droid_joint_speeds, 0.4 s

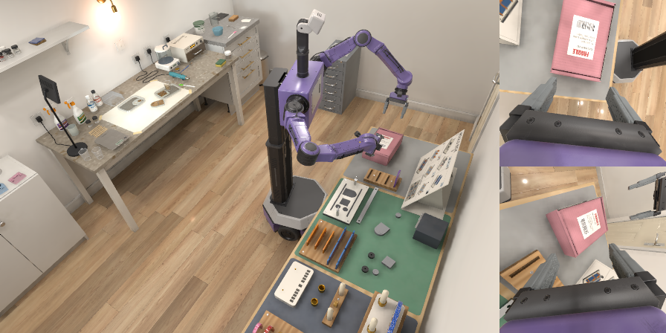R joints 81 65 83 113 101 43 -138, 495 -117 177, 21 72 -67, 28 61 74, 94. L joints 128 20 14 84 17 -63 88, 548 198 173, -10 -41 -91, -97 24 0, 94. Torso joints 799. Base. Camera 520 -1615 1461, -35 63 -70, 92 38 -11

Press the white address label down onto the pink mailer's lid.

done
